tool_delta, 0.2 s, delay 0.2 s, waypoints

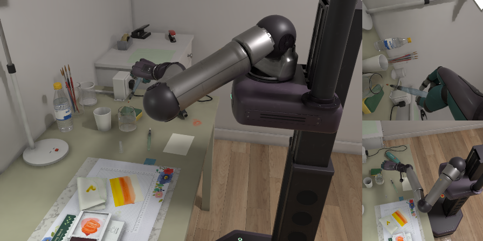R -172 567 1280, -22 63 74, -89 -44 11, 5, tips 15 31 124, 16 59 125, 7 44 69, -10 41 62, -21 40 56. Camera 1561, 0 51 86, 100 0 0

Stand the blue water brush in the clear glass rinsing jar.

R513498511499500501496t500502500i501497501m500500500r500499500l500500500
